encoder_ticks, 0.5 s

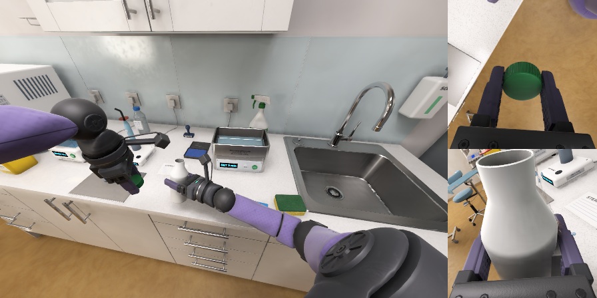R joints 14 34 -28 99 9 -2 -138, 459 -115 134, 89 46 0, 44 -85 -28, 53. L joints 116 9 -115 73 118 -69 127, 419 -15 220, 10 -12 -99, -94 31 -13, 34. Torso joints 472. Camera 101 -52 500, 65 -46 -60, -58 -82 0
2207,2439,1725,3170,2154,2026,479,53,3368,2148,734,2878,3395,1260,3496,34,472

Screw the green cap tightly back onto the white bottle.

2139,2211,1724,3143,1924,1993,311,47,3368,2146,734,2876,3395,1260,3496,27,472
